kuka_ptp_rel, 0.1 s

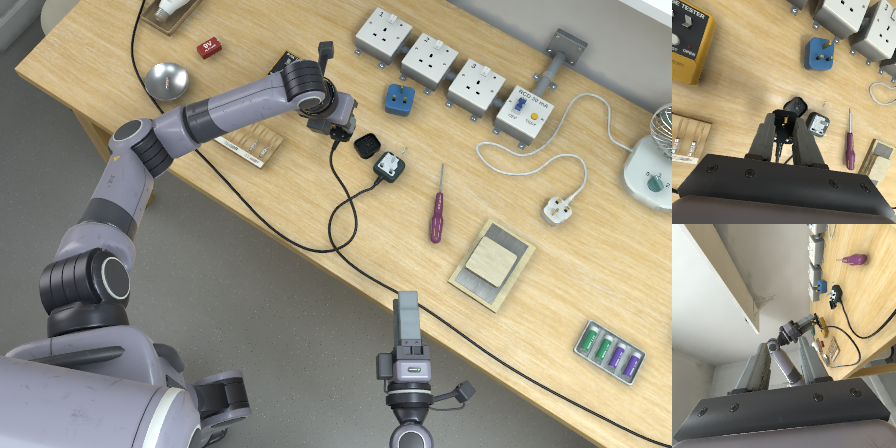R joints 63 11 -78 81 -36 12 11, 485 175 208, 19 98 0, -3 1 -100, 40. L joints 22 60 -1 89 53 -89 -124, 470 553 101, 35 12 -93, 81 -54 23, 27. Torso joints 307. Camera 292 -45 1248, 10 33 -94, 98 -21 4

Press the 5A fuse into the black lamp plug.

L: PTP_REL {A1 2.21, A2 -0.23, A3 -3.07, A4 -2.11, A5 -2.61, A6 -0.80, A7 -0.60}
L: GRIP(1.0)
